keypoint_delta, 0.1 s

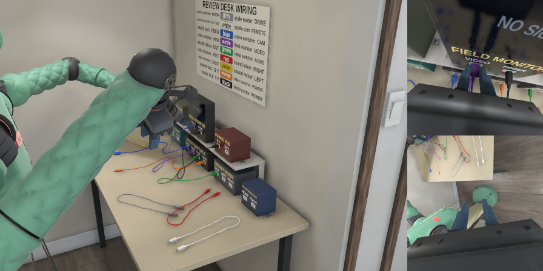R -128 344 811, -15 85 50, 51 50 -70, 30. L -80 703 1811, 63 71 32, 45 1 -89, 20. Base. Camera 890, -1 39 92, 100 1 0

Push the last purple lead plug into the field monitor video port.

R500500500 L501502501508498486496498512 B500500500
